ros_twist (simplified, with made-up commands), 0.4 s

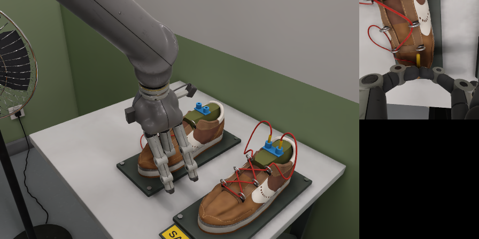R 540 -164 89, 20 11 -97, -48 -86 -19, 0, tips 0 -12 158, 30 114 165, 0 7 161, -30 115 165. Camera 36 -491 551, 74 40 -54, 48 -87 3

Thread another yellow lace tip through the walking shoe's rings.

twist: {linear: {x: 0.000, y: 0.001, z: -0.020}, angular: {x: 0.00, y: 0.00, z: 0.00}}
gripper: {position: 0.000}
thumb: {thumb_x: 0.000, thumb_y: 0.000, thumb_z: 0.000}
index: {index_x: 0.000, index_y: 0.000, index_z: 0.000}
middle: {middle_x: 0.000, middle_y: 0.000, middle_z: 0.000}
ring: {ring_x: 0.000, ring_y: 0.000, ring_z: 0.000}
